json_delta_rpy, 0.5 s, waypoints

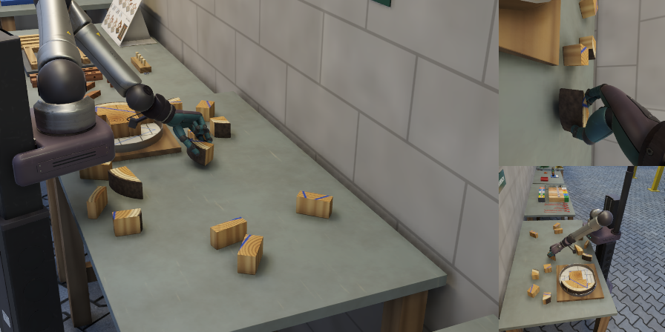R 471 27 58, 25 -60 -76, 92 40 -1, 40, tips 15 19 124, 24 74 125, 7 75 125, -10 43 56, -22 42 51. Base. Camera -573 -1500 892, 56 70 -44, 78 -62 1

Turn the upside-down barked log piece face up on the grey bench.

{"arm": {"position": {"x": 4.6, "y": 2.9, "z": -19.2}, "rotation": {"roll": -3.8, "pitch": -2.4, "yaw": -1.1}, "grip": 0.27, "thumb": {"thumb_x": 2.0, "thumb_y": 13.0, "thumb_z": -2.0}, "index": {"index_x": -1.0, "index_y": -6.0, "index_z": -1.0}, "middle": {"middle_x": -1.0, "middle_y": -7.0, "middle_z": -2.0}, "ring": {"ring_x": -0.1, "ring_y": 0.2, "ring_z": -0.1}, "little": {"little_x": 0.8, "little_y": -0.8, "little_z": 0.7}}, "base": {"forward": -0.5, "left": 0.6, "turn_left": 0.0}}
